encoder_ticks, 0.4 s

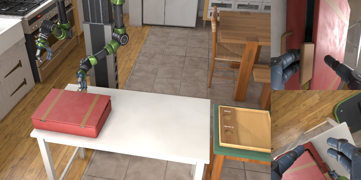R joints -8 -9 136 -20 -87 -155, 436 -209 283, 7 0 -100, -92 39 -7, 42, tips 0 -30 146, 12 29 147, -12 29 146. L joints -36 -9 86 -103 -47 -80, 537 90 123, 75 21 -63, 65 -1 76, 32, tips 0 25 145, 12 -24 146, -12 -24 146. Torso joints 738. Base. Camera 2033 859 1232, -80 -21 -56, -24 97 -1
1956,1948,3597,1824,1055,288,42,0,-30,146,12,29,147,-12,29,146,1638,1941,3031,873,1518,1142,32,0,25,145,12,-24,146,-12,-24,146,738,0,0,2048

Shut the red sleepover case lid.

1956,1947,3597,1824,1055,288,43,0,-31,146,12,29,147,-12,29,147,1634,1944,3001,845,1506,1179,30,0,25,145,12,-23,146,-12,-24,146,738,0,0,2048
